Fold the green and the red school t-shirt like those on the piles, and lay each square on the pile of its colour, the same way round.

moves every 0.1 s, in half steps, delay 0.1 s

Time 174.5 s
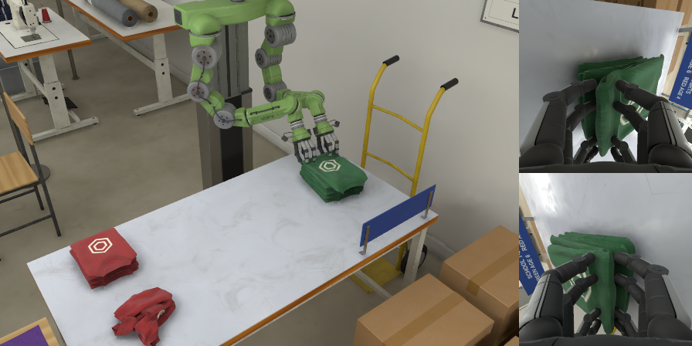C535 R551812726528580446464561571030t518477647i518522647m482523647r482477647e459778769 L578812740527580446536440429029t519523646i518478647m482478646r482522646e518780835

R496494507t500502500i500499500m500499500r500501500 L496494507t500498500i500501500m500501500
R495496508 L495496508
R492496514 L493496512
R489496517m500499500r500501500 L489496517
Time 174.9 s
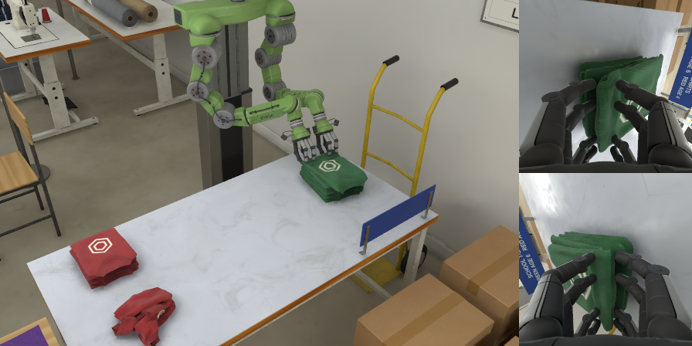C535 R550812728528580446464560571027t518479647i518522647m482522647r482478647e458778769 L577812741527580446536440429027t519522646i518479647m482478647r482522646e517779836

R487494520 L487494520
R486494522 L486494522
R486492522 L486490522
R488486523 L488486523
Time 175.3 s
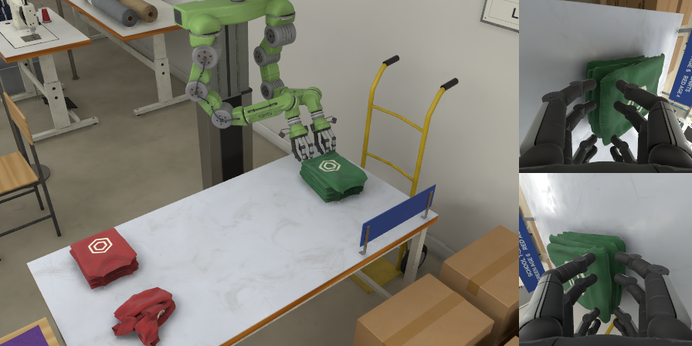C535 R548810732528580446464561571027t518479647i518522647m482521647r482479647e455778770 L575810746527580446536440429026t519521646i518479647m482478647r482521646e514778840

R487474520 L489476521
R488466519 L488466519
R492452514 L490452513
R495442508 L493442507
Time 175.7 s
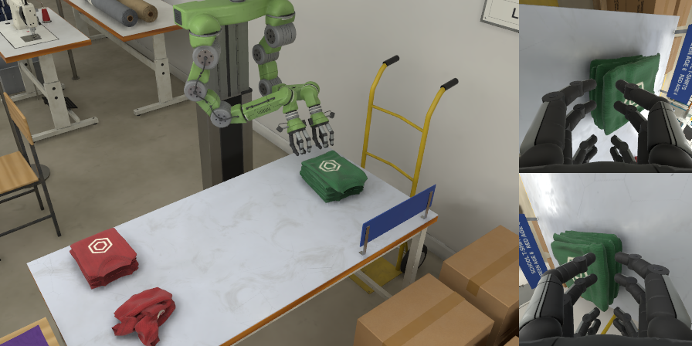C535 R546803736528579446464561571027t518479647i518522647m482521647r482479647e455777771 L573803749528580446536440429026t519521646i518479647m482478647r482521646e512777842

R498436503 L496434502
R501432498 L499432497
R503438492 L503440492
R505450489 L505450489
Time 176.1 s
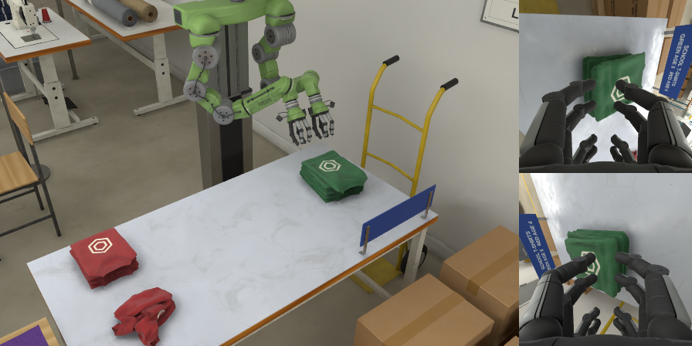C535 R546790736528580446464560571027t518479647i518522647m482521647r482479647e459773770 L573790749528580446536440429026t519521646i518479647m482478647r482521646e515775838

R503472492 L503472492
hold
L499498502
hold
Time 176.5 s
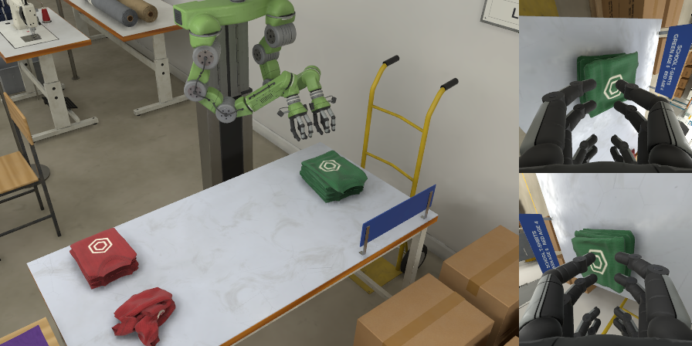C535 R546786734528580446464560571027t518479647i518522647m482521647r482479647e460771770 L573786748527580446536440429026t519521646i518479647m482478647r482521646e517774836

R498498499500502500500t500497500i500502500m500503500r500497500 Lt500503500i500496500m500497500r500503500
R495496492503506499500t500492500i500508500m500508500r500492500 L499496494501494503500t500509500i500491500m500492500r500509500
R493496484506512499500t500487500i500513500m500513500r500486500 L501494487501486506500t500514500i500486500m500486500r500514500
R488494474509520496500t500484500i500517500m500517500r500483500 L505490477504478509500t500517500i500483500m500483500r500517500
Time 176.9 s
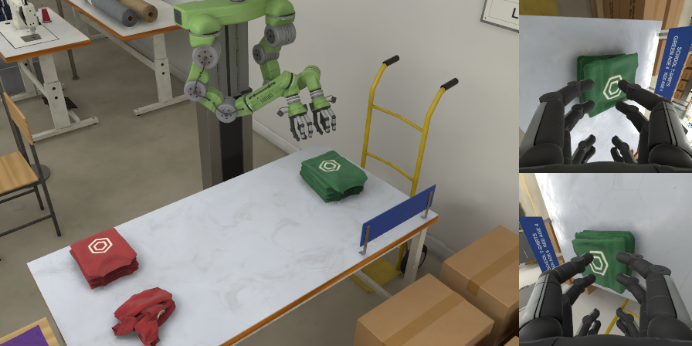C535 R546786733526581447467559574041t518471647i518528647m482528647r482472647e461771770 L574786747528581448541441430042t519530647i518471647m482471647r482529647e518774834

R486490465512526496500t500482500i500518500m500518500r500482500 L505486473504470512500t500517500i500482500m500482500r500518500
R485488460514528497500t500482500i500519500m500519500r500481500 L505482470503468514500t500518500i500481500m500481500r500519500
R485490460515528498500t500485500i500516500m500516500r500484500 L505482470505468515500t500514500i500485500m500485500r500515500
R484490462514528497500 L506484471505468515500t500508500
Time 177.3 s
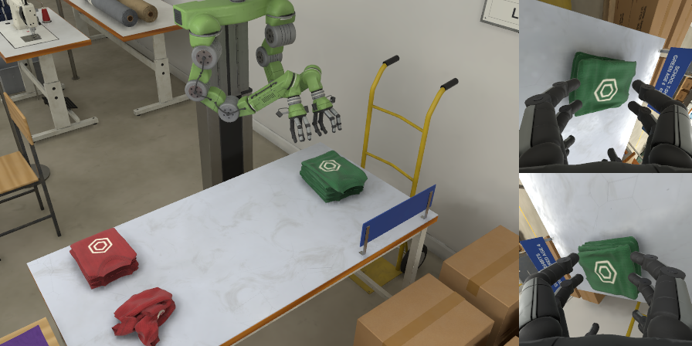C535 R543784725518585451484552584084t518449647i518549647m482549647r482450647e465768767 L575783741531585457561448440085t519551647i518450647m482450647r482550647e525772824

R483488463514528497500 L506484471503466514500
R481488462514528497500 L505484470503466514500
R484488462514528497500 L505482470503468514500
R484490462514530497500 L506482471503468514500
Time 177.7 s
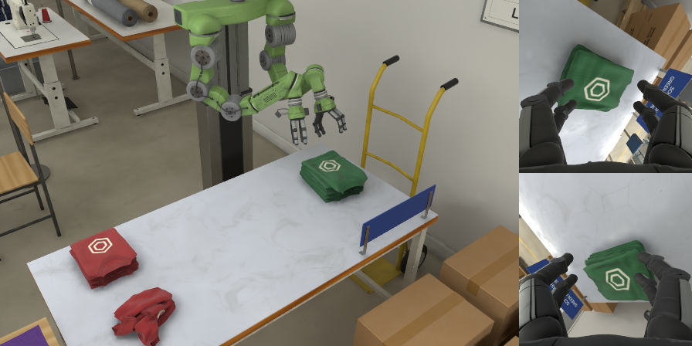C535 R539782717510590457504543590092t518446647i518554647m482554647r482446647e469765763 L577780735531589467579457456092t519554647i518446647m482446647r482554647e530767812

R484488462514530497500 L506484471505468515500
R482490461514528497500 L506484471505468515500
R483488459512528496500 L506482471503468514500
R484490462514528497500 L506482471504468512500
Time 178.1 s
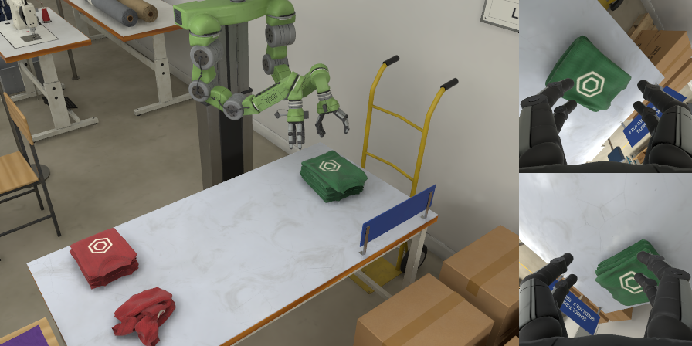C535 R536781708504594465524533591093t518446647i518554647m482554647r482446647e473760757 L579777728527594477591467475092t519554647i518446647m482446647r482554647e535760801

R484488462514528497500 L506482471503468514500
R482490461514528497500 L506482471503468514500
R482490461514528497500 L506484471503468514500
R484488462513528494500 L506484471503468514500
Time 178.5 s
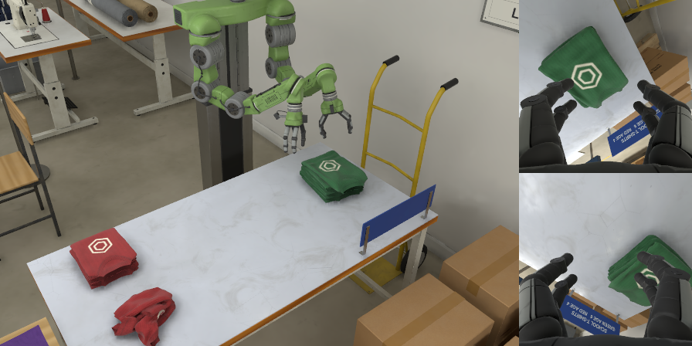C535 R533779700500597475544522587093t518446647i518554647m482554647r482446647e475755751 L580774722522597486597478498092t519554647i518446647m482446647r482554647e539752791

R483488463512528496500 L508484472503468514500
R483488463514528497500 L508484472503468514500
R484490462514528497500 L508484472503468514500
R482490461514530497500 L508484472503468514500
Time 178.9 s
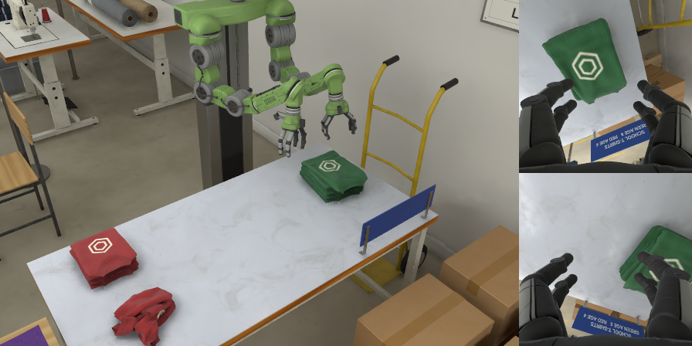C535 R530777692499599485561512578093t518446647i518554647m482554647r482446647e476749744 L582771716514599494597488521092t519554647i518446647m482446647r482554647e544744782

R481490462514530497500 L507484474503468514500
R481488462515528495500 L507482474503468514500
R483490463512526496500 L507482474503468514500
R486490470509522496500 L504486479503474511500
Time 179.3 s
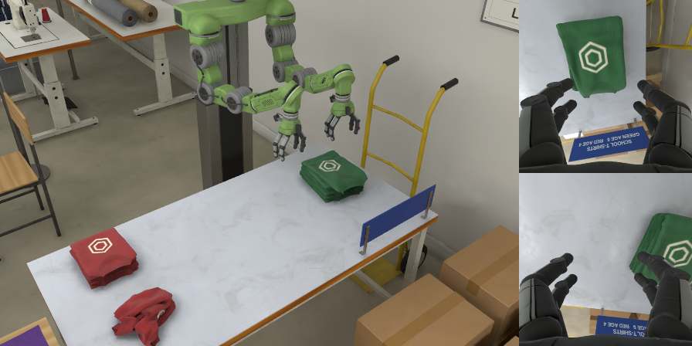C535 R527775684499600495575504566093t518446647i518554647m482554647r482446647e476743738 L584768710506600499591495540092t519554647i518446647m482446647r482554647e548737776

R489494479508516498500 L504490486500482507500
R494496491 L501494494500490504500
L499496502
R500496504498500499500
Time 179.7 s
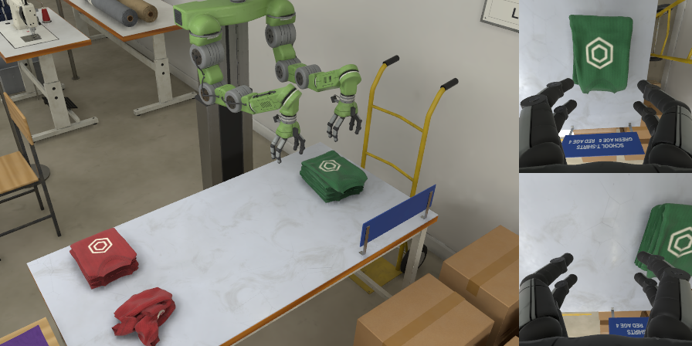C535 R525774680500600500581500558093t518446647i518554647m482554647r482446647e476739734 L584767707500600501586500551092t519554647i518446647m482446647r482554647e551732772

hold
R498498503
hold
B501497500
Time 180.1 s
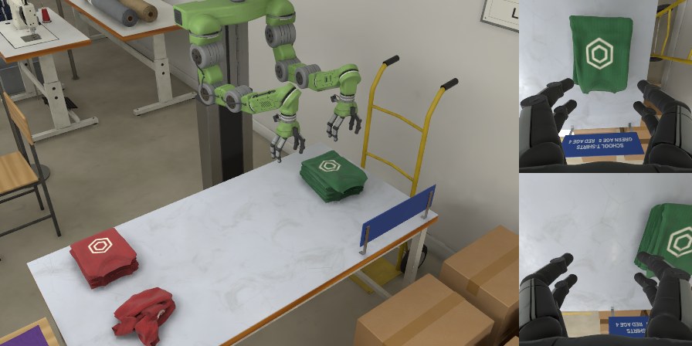C535 R525774681500600500581500558093t518446647i518554647m482554647r482446647e476740734 L584767707500600500586500551092t519554647i518446647m482446647r482554647e551732772

B502492500
B503486500
B503480500
B504474500
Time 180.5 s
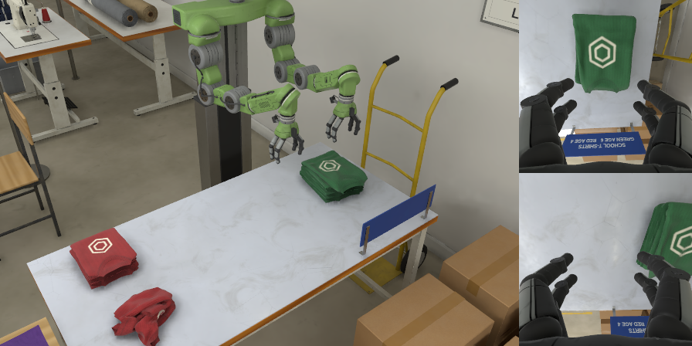C535 R522774677500600499581500558093t518446647i518554647m482554647r482446647e472740730 L581767704500600500586500551092t519554647i518446647m482446647r482554647e547732768

B506469500
B507464500
B508459500
B509454500
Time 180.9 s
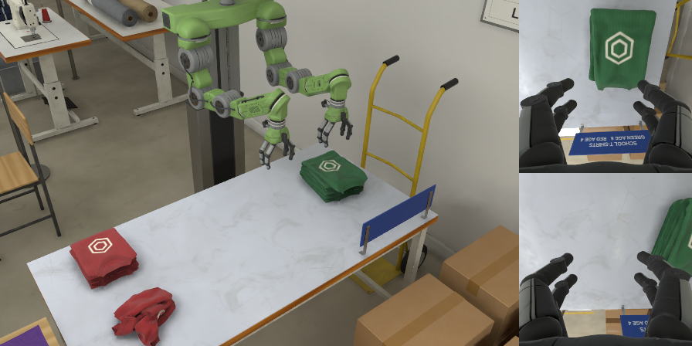C535 R511774666500600499581500558093t518446647i518554647m482554647r482446647e462740719 L570767693500600500586500551092t519554647i518446647m482446647r482554647e537732757

B510450500
B510446500
B511443500
B512440500
